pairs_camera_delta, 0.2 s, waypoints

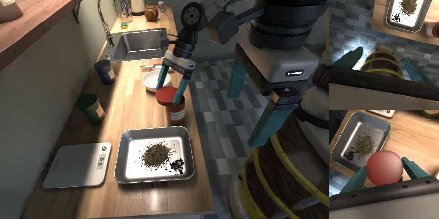R 11 -61 614, -31 84 44, -63 -53 57, 91. L 153 7 312, 9 68 73, -3 -73 68, 110. Camera 1487, -9 -68 -73

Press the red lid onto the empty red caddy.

R: position x=+0 y=+0 z=+0 grip=-10 | L: position x=+0 y=+0 z=+0 rotation rx=+0.0 ry=-0.1 rz=+0.1
